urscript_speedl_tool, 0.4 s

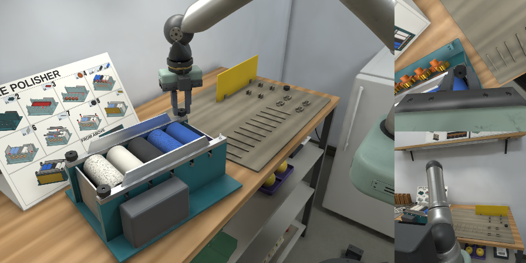R -46 436 841, 0 100 0, 95 0 31, 25. Base. Camera 1408, 0 52 86, 100 0 0

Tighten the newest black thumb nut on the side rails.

speedl(in_tool([0.000, 0.000, 0.001, 0.00, 0.00, 2.10]), a=5)
rq_move(255)
set_base([0.000, 0.000, 0.000])
